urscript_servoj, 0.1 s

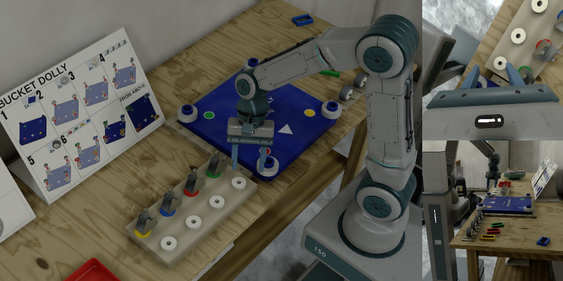R joints 78 7 -2 128 19 56 -130, 180 -309 102, 24 20 -95, 62 -79 -1, 56. Torso joints 452. Base. Camera 955 283 1200, -51 -47 -72, -69 73 1
servoj([1.3554, 0.1248, -0.0293, 2.2306, 0.3385, 0.9687, -2.2644])
rq_move(125)
set_torso([0.452])
set_base([0.000, 0.000, 0.0000])

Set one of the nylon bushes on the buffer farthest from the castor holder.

servoj([1.1904, 0.1520, 0.0418, 2.1899, 0.1944, 0.8670, -2.0106])
set_base([0.000, 0.000, 0.0001])
